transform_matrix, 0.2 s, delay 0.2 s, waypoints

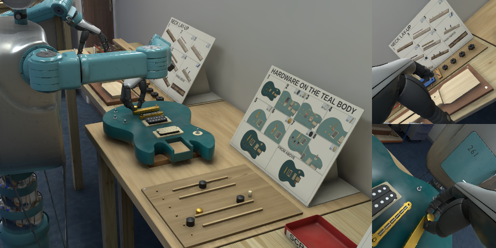R 421 -49 947, 1 0 -100, -100 2 -1, 13, tips 15 32 124, 24 60 126, 6 60 125. L 420 318 1049, 0 0 -100, -100 0 0, 96, tips 15 12 123, 21 -106 124, 4 -106 125. Base. Camera -293 -1509 1612, 49 77 -41, 85 -53 1
right matrix: -0.020 -1.000 0.007 0.421 -1.000 0.020 -0.001 -0.049 0.000 -0.007 -1.000 0.947; gripper: 0.013; thumb: 0.015 0.032 0.124; index: 0.024 0.060 0.126; middle: 0.006 0.060 0.125
left matrix: -0.001 -1.000 0.003 0.420 -1.000 0.001 -0.001 0.318 0.001 -0.003 -1.000 1.049; gripper: 0.096; thumb: 0.015 0.012 0.123; index: 0.021 -0.106 0.124; middle: 0.004 -0.106 0.125
base: 0.000 0.000 0.000

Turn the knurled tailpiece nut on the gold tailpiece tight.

right matrix: -0.456 -0.890 0.007 0.421 -0.890 0.456 -0.006 -0.049 0.002 -0.009 -1.000 0.947; gripper: 0.000; thumb: 0.016 0.042 0.122; index: 0.023 0.052 0.124; middle: 0.006 0.055 0.123
left matrix: 0.000 -1.000 0.000 0.420 -1.000 0.000 0.000 0.318 0.000 0.000 -1.000 1.048
